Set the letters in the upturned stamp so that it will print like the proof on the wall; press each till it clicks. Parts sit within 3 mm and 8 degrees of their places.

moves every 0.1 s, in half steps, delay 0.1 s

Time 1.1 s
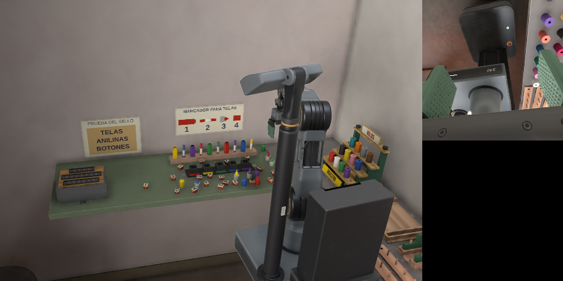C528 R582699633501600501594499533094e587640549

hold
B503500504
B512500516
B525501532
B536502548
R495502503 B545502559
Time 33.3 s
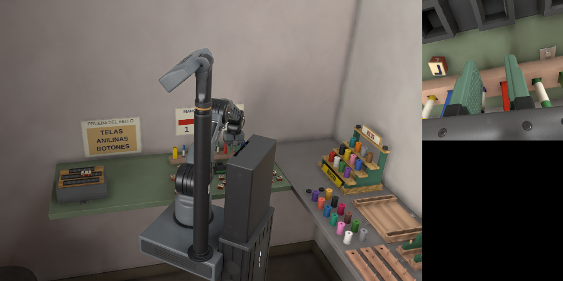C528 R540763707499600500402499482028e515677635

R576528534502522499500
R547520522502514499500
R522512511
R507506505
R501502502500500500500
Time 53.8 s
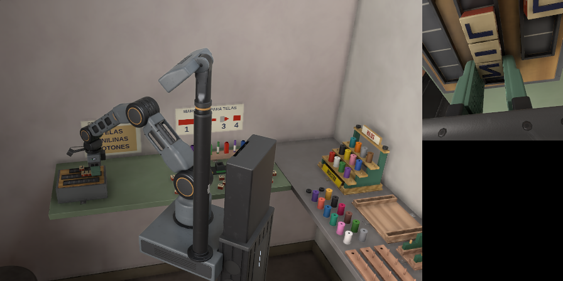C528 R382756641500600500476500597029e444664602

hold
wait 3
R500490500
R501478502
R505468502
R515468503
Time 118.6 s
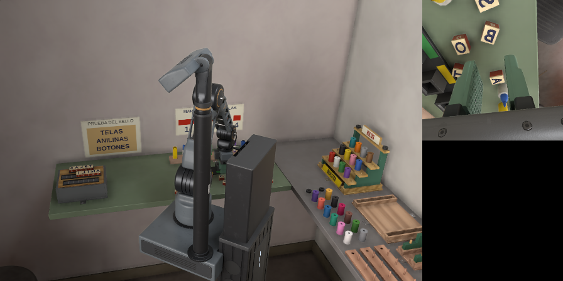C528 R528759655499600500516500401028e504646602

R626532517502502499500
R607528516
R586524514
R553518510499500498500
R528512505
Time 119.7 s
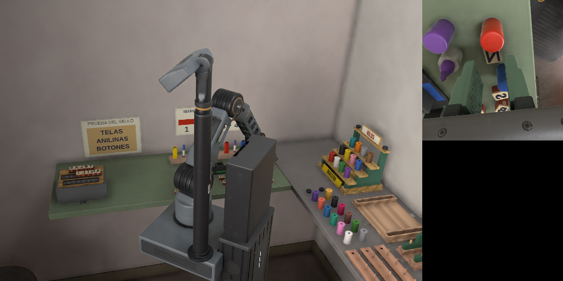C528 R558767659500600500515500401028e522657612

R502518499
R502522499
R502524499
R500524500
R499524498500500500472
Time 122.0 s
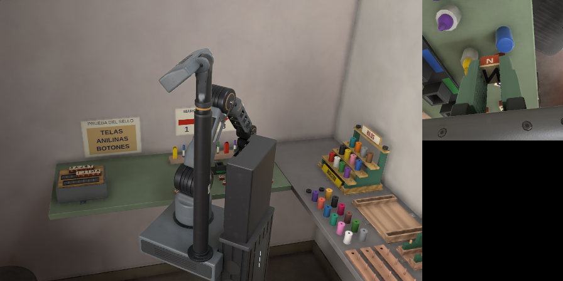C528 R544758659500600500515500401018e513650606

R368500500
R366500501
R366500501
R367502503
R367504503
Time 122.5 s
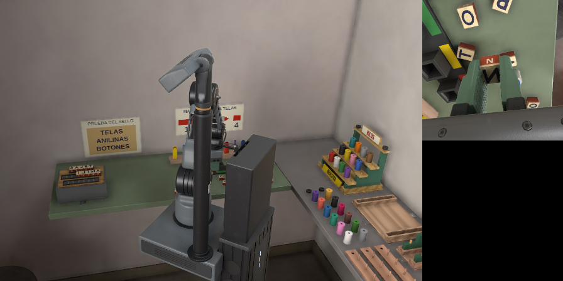C528 R510758660500600500515500401018e499646603

R367510503
R368528502500500500500
R376546502
R394558502
R416560501
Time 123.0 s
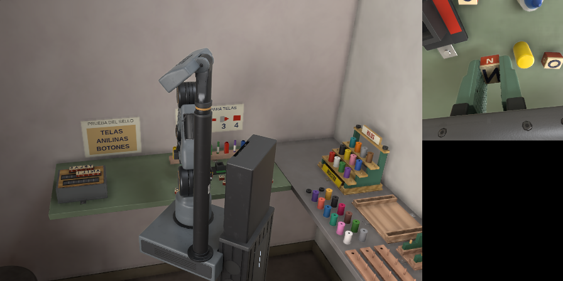C528 R476763660501600500515500401018e486648608

R448552501
R473540501
R490526503
R496516502
R500510500
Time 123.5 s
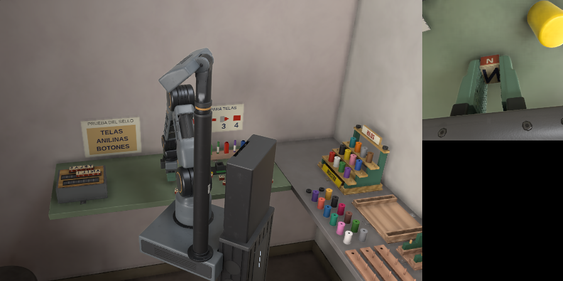C528 R463775661500600500515500401018e478655617

hold
hold
R502506499499500498511
hold
hold
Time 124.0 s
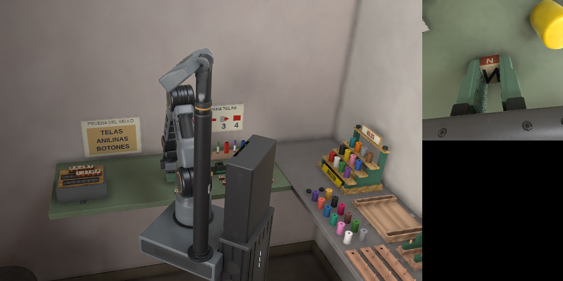C528 R463775661500600500515500401018e478655617

hold
R500500500
R500498500
hold
hold
R500488500500496500505
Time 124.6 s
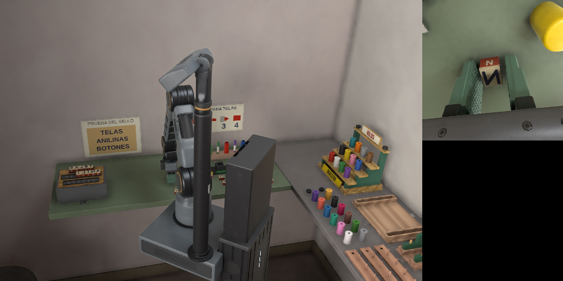C528 R463776660500600500515500401029e478655617

R500478500501488502500
R501470502501470502500
R502470504500450500500
R501478506500428500500
R499490507500412500500
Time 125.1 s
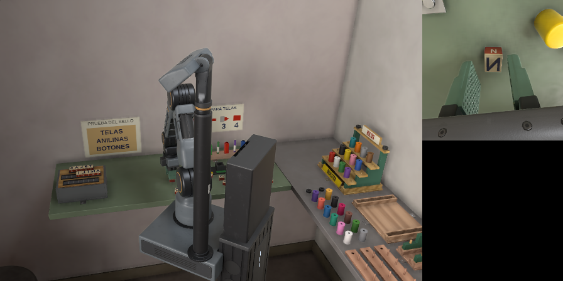C528 R464770661500600500542500409034e479652613

R501498506498404501500
R501502506498400501500
R502500508500400500500
R502500508501402502500
R501500506501418502500
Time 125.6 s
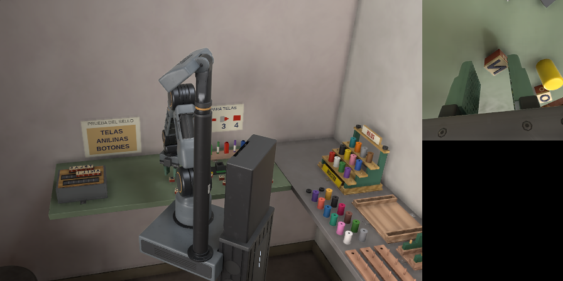C528 R464769663500600500597500474034e480652614

R500500504500436500500
R499500503500460500500
R500500500500480500500
hold
R500500500500498500500
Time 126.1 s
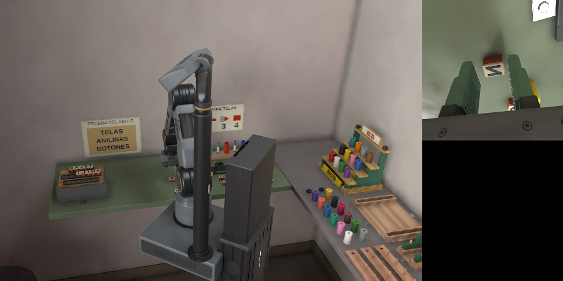C528 R464769664500600500599500515034e480653614

hold
hold
R500512500
R499522503
R499528503
R498524501500500500466
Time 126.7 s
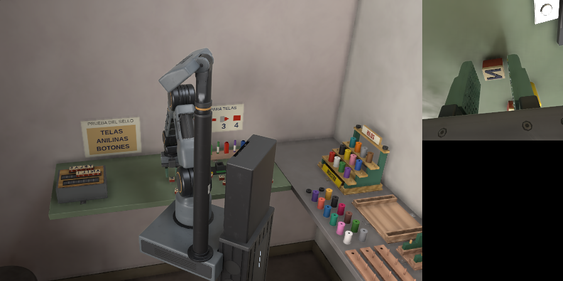C528 R464772664500600500599500516034e479654616

R500518500
R498510501
R500504500
hold
hold
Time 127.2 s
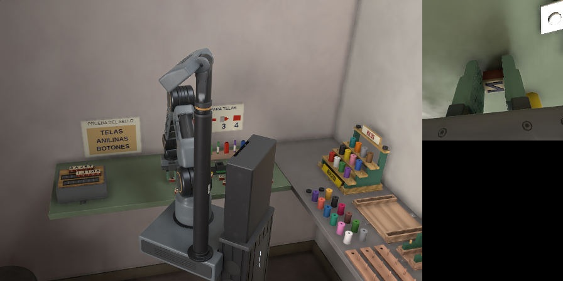C528 R464776664500600500599500516023e478656619

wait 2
R500494500
R497486499500498500500
R484472495500492500500
R467460491500486500500
R441450484500474500500
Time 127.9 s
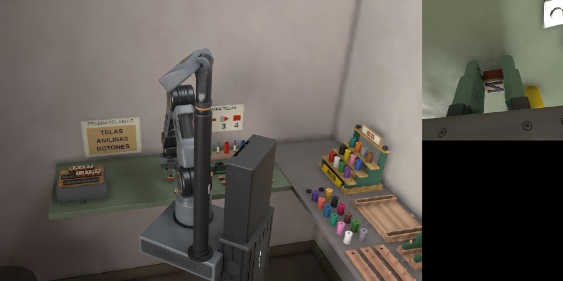C528 R462772663500600500598500519023e478655616

R417444477500462500500
R396442473500454500500
R387442469500450500500
R384444468498448501500
R383450466498448501500
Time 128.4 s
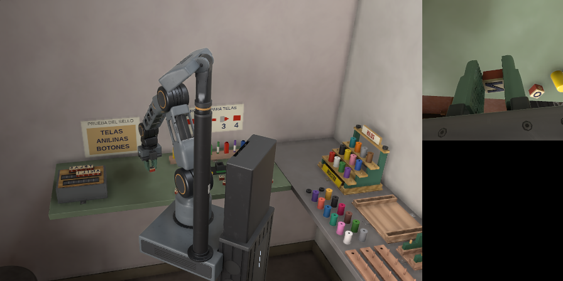C528 R437757657501600500584499554023e472650606

R381460467499448503500
R381472467499448503500
R382484469498448501500
R382494469498448501500
R382500469501448502500
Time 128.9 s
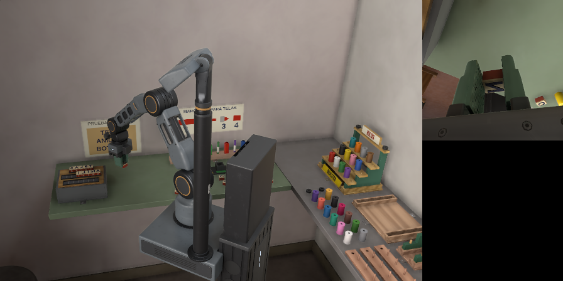C528 R407748648501600500551500586023e461652601

R381502467501448502500
R383502466498448501500
R382502469498448501500
R385502470499448503500
R390502470501452502500
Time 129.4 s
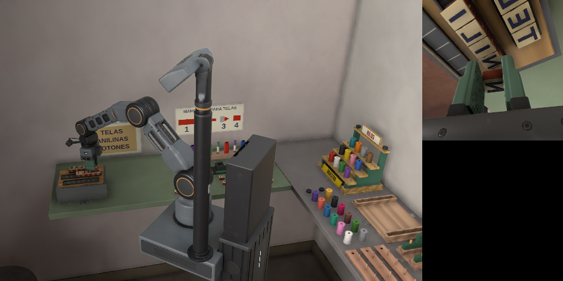C528 R376748640501600500505500600023e444663601

R406502474501460502500
R428502481501468502500
R456506490498480501500
R478510494498490501500
R493508499
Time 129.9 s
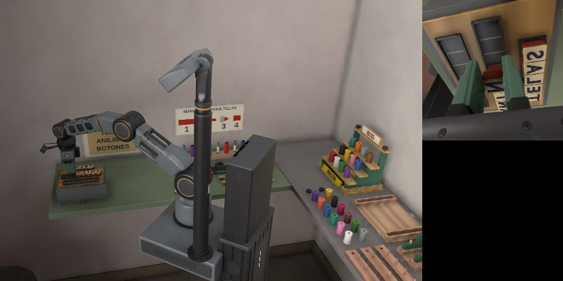C528 R356749634500600500476500597023e431678600

hold
hold
hold
R498506501
R496514502
R498518501
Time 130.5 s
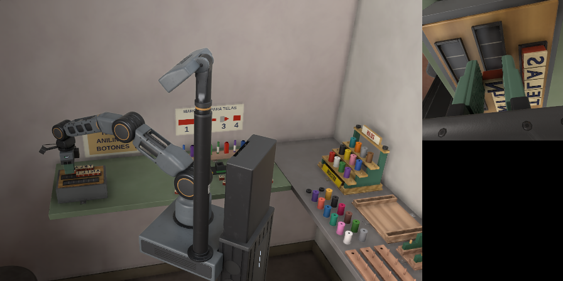C528 R356750634500600500476500597023e430679601

R501518502
R503518501
R501518502
R500520500
R500526500
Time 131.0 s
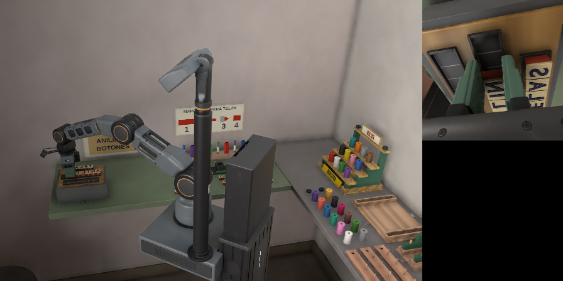C528 R356755635500600499476501597023e430681601

R501530502
R501540502
hold
R501538502498500501500
R500518500
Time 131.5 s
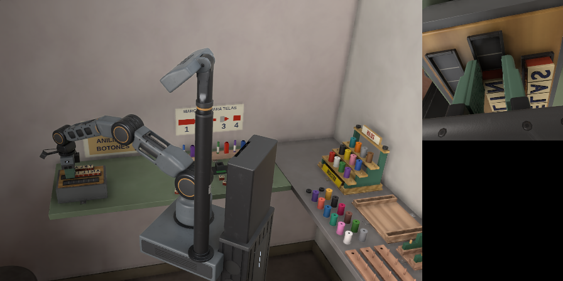C528 R356756634500600501476499597023e429682601

R500500500
R500496500
hold
R501494502
hold
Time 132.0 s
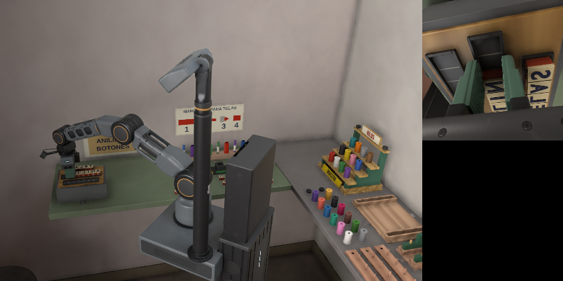C528 R356756635500600500476500597023e430681601

hold
hold
R500502500500500500510
R500506500
hold
R500504500500500500500
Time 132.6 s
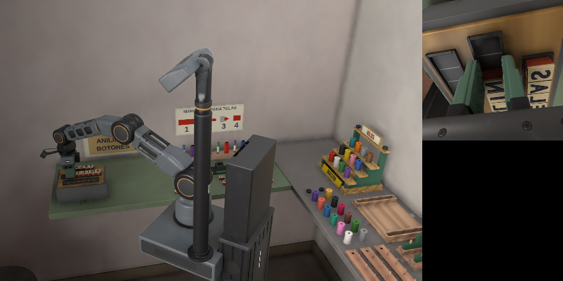C528 R356756635500600500476500597023e430681601

hold
R500500500
hold
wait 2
R500490500
R500478500
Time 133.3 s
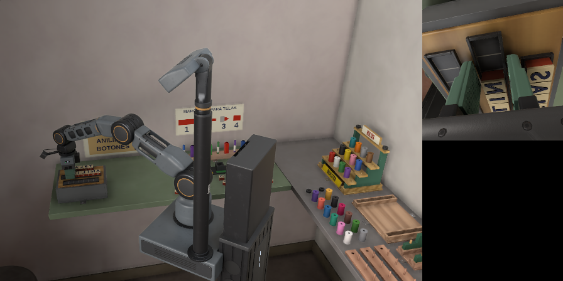C528 R356756635500600500476500597033e430681601

R505468502500502500500
R514468501500508500500
R537480505500522500500
R564490508500538500500
R592498513500556500500
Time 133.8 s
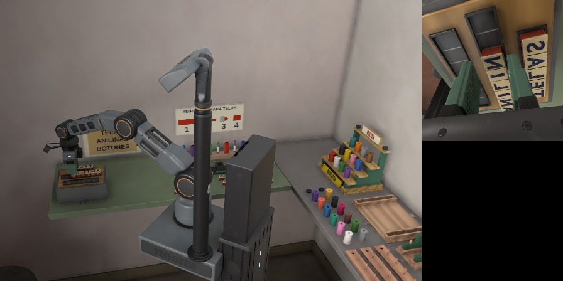C528 R361750635500600500486500599033e433675601

R613498515500568500500
R625498516499572498500
R629498518499576498500
R629500518501578497500
R629500518501576497500
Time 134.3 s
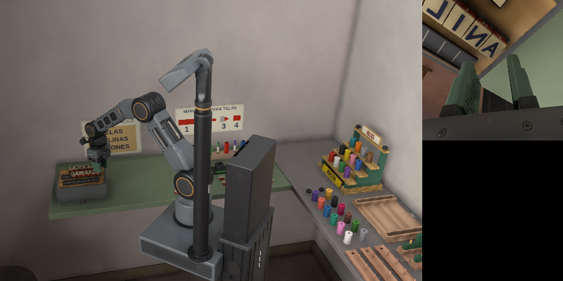C528 R392749639499600500548501588033e450657599

R628500516499576498500
R630500517499578498500
R630500517499576498500
R628498516499576498500
R626498517501576497500
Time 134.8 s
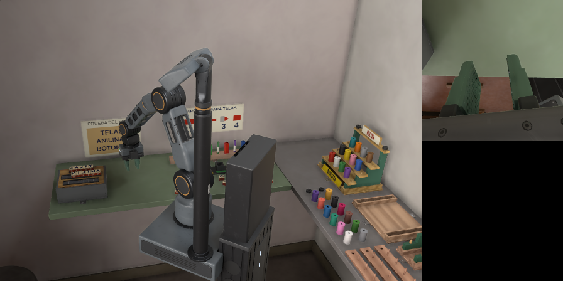C528 R426749643499600500593501537033e469647596

R627500519501576497500
R629500518499576498500
R629500518499576498500
R629500518501576497500
R628502521501576497500
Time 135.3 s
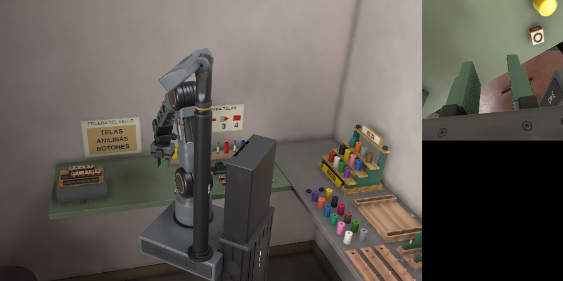C528 R459749648499600500595501469033e483642592

R630510520499578498500
R628522521499576498500
R627540519501576497500
R622556518501572497500
R604566516499562498500
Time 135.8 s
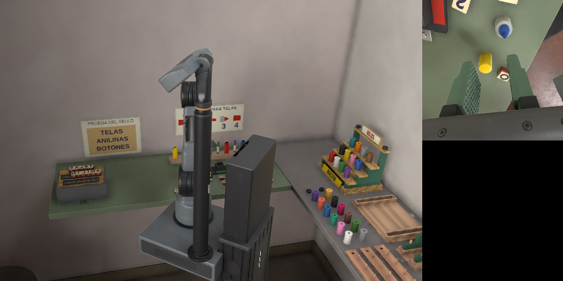C528 R492756652499600500553500415033e492642594

R580566513499548498500
R550554509501530497500
R526538506501514497500
R511520503
R504508503
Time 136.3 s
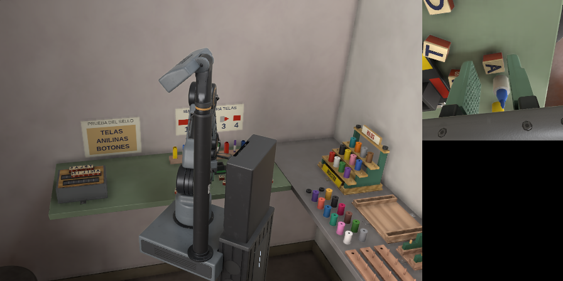C528 R507769654500600500524500403033e499648608

hold
hold
R501512502
R500522500
R500528500
R500524500500500500467
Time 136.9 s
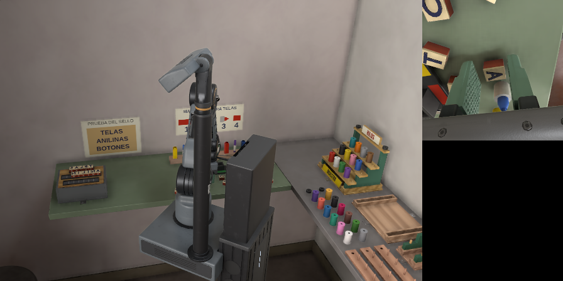C528 R508772654500600500525500403033e500650611

R500518500
R501510502
hold
hold
hold
